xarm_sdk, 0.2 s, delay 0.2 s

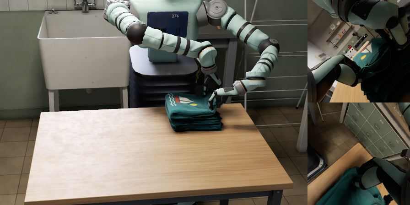R 388 142 88, 0 -37 -93, 0 93 -37, 7, tips 13 30 104, 17 50 105, 3 49 105. L 506 142 87, 0 -37 -93, 0 93 -37, 2, tips 13 -34 103, 17 -48 105, 4 -49 104. Base. Camera 2079 -315 941, -88 12 -46, 12 99 2
right.set_servo_cartesian([388.4, 141.9, 88.1, -158.5, 0.0, 180.0])
right.set_gripper_position(71)
right.move_thumb(12.9, 30.1, 104.1)
right.move_index(17.2, 49.7, 105.4)
right.move_middle(3.2, 49.3, 105.0)
left.set_servo_cartesian([505.9, 142.0, 86.8, -158.5, 0.0, 179.9])
left.set_gripper_position(22)
left.move_thumb(12.9, -34.0, 103.1)
left.move_index(17.1, -47.9, 105.2)
left.move_middle(3.7, -49.4, 104.3)
base.move(0.0, 0.0, 0.0)

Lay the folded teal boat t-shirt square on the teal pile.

right.set_servo_cartesian([388.6, 156.0, 87.7, -161.0, -0.3, 180.0])
right.set_gripper_position(239)
right.move_thumb(12.7, 21.2, 104.1)
right.move_index(18.2, 57.1, 105.0)
right.move_middle(3.3, 56.7, 105.0)
left.set_servo_cartesian([505.1, 156.3, 87.1, -160.8, -0.1, 179.9])
left.set_gripper_position(231)
left.move_thumb(12.8, -20.8, 104.8)
left.move_index(17.7, -57.5, 105.0)
left.move_middle(3.6, -56.6, 105.1)
